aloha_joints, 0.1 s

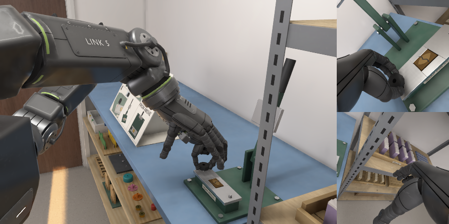R joints 147 4 -114 91 111 -69 79, 469 74 267, 0 0 -100, 100 0 0, 81, tips 13 -10 103, 18 89 104, 3 90 105, -11 90 102, -24 88 86. L joints -23 120 13 119 69 -53 80, 492 375 68, -1 -1 -100, -91 -42 1, 24, tips 13 -20 104, 20 -56 105, 5 -57 105, -8 -34 52, -17 -33 47. Torso joints 643. Base. Camera 491 -395 532, -13 92 -36, 99 14 1
[-0.409, 2.086, 0.226, 2.071, 1.205, -0.922, 1.396, 0.30, 0.013, -0.020, 0.104, 0.020, -0.056, 0.105, 0.005, -0.057, 0.105, -0.008, -0.034, 0.052, -0.017, -0.033, 0.047, 2.563, 0.072, -1.985, 1.595, 1.933, -1.198, 1.384, 1.00, 0.013, -0.010, 0.103, 0.018, 0.089, 0.104, 0.003, 0.090, 0.105, -0.011, 0.090, 0.102, -0.024, 0.088, 0.086, 0.643, 0.000, 0.000, 0.000]

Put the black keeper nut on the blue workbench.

[-0.507, 2.206, 0.302, 2.056, 1.243, -1.096, 1.766, 0.11, 0.016, -0.045, 0.095, 0.018, -0.043, 0.101, 0.005, -0.042, 0.099, -0.008, -0.034, 0.051, -0.018, -0.033, 0.045, 2.563, 0.073, -1.985, 1.596, 1.932, -1.197, 1.384, 1.00, 0.013, -0.010, 0.103, 0.018, 0.089, 0.104, 0.003, 0.090, 0.105, -0.011, 0.090, 0.102, -0.024, 0.088, 0.086, 0.643, 0.000, 0.000, 0.000]
